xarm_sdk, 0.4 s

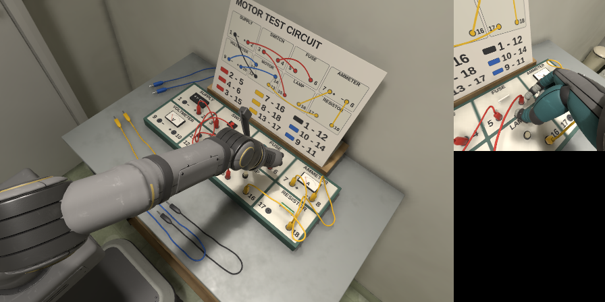R 584 -218 130, 38 46 -80, 49 -84 -25, 12, tips 13 22 105, 13 57 105, 5 36 62. Base. Camera 217 -392 744, 42 33 -84, 67 -74 4
arm.set_servo_cartesian([584.2, -218.3, 129.5, -162.4, -32.7, 20.4])
arm.set_gripper_position(131)
arm.move_thumb(12.6, 21.7, 104.8)
arm.move_index(12.9, 57.1, 105.0)
arm.move_middle(5.5, 36.3, 62.4)
base.move(0.0, 0.0, 0.0)

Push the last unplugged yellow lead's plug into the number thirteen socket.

arm.set_servo_cartesian([549.0, -77.4, 137.4, -179.4, -17.8, 36.5])
arm.set_gripper_position(135)
arm.move_thumb(12.7, 21.7, 104.9)
arm.move_index(12.8, 56.8, 105.0)
arm.move_middle(5.6, 36.7, 62.2)
base.move(0.0, 0.3, 0.0)
